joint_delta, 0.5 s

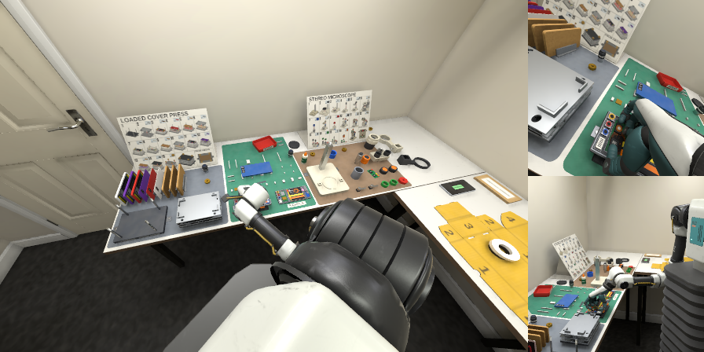R joints -7 11 106 -3 -62 42, 421 -306 809, 11 18 -98, 84 -54 -1, 25, tips 17 19 106, 17 74 107, 6 43 74, -10 41 66, -21 39 59. Torso joints 405. Base. Head -47 49. Camera 48 -60 1505, 45 -48 -76, -73 -69 1

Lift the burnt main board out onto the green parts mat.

R500499503500496499485t500505499i501494498m500500495r499500494l501501496 B500500500
